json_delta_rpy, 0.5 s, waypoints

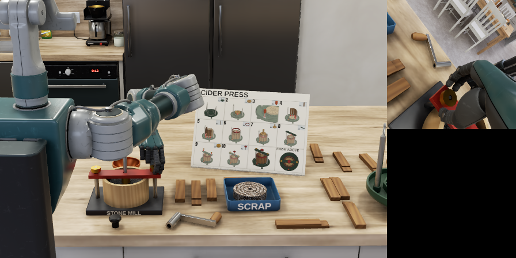R 542 -219 130, -2 3 -100, -92 -39 1, 39, tips 15 20 124, 24 74 126, 7 73 125, -10 40 66, -21 39 59. Base. Camera -1107 -382 879, 94 2 -35, 2 -100 0

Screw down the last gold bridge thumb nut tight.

{"arm": {"position": {"x": 0.1, "y": 0.5, "z": -0.4}, "rotation": {"roll": -0.4, "pitch": -0.3, "yaw": -2.3}, "grip": 0.30, "thumb": {"thumb_x": 0.1, "thumb_y": 5.6, "thumb_z": 0.0}, "index": {"index_x": 0.0, "index_y": -6.9, "index_z": -0.4}, "middle": {"middle_x": 0.0, "middle_y": -5.7, "middle_z": 0.0}, "little": {"little_x": 0.4, "little_y": 0.0, "little_z": -0.1}}, "base": {"forward": 0.1, "left": 0.0, "turn_left": 0.0}}
